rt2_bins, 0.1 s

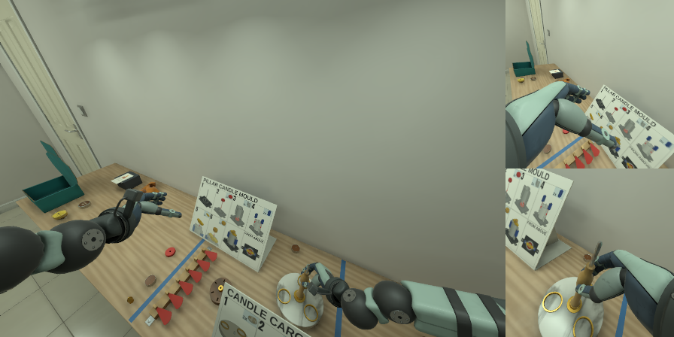R 447 -141 150, 16 51 -85, 96 -29 0, 18, tips 12 23 104, 20 53 106, 5 55 105, -8 36 47. L 454 252 440, 63 -55 -55, -66 -75 0, 81, tips 13 10 103, 18 -89 104, 3 -89 105, -11 -90 102. Base. Camera 143 9 747, 86 7 -51, 8 -100 0

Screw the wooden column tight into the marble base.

0 128 128 128 128 128 126 245 128 128 128 128 128 128 128 128 128 128 128 128 128 128 128 128 128 128 0 128 128 128 128 128 128 128 128 128 128 128 128 128 128 128
